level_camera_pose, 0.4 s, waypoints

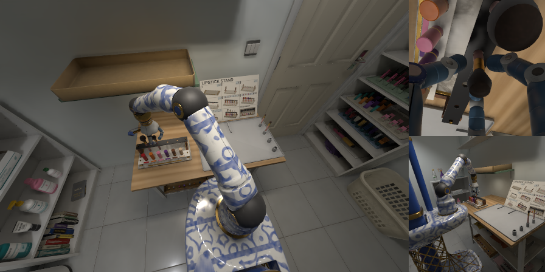R -281 643 450, -1 100 1, -2 -1 100, 26, tips 0 -21 146, 18 10 146, -18 10 146. Base. Head -11 54. Camera 771, 0 80 59, 100 0 0
R430661363499600501498499600026t500500500i500500500m500500500 B500500500 E500500

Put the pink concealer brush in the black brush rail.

R435647364501600501498499600018t500504498i495497497m506497497
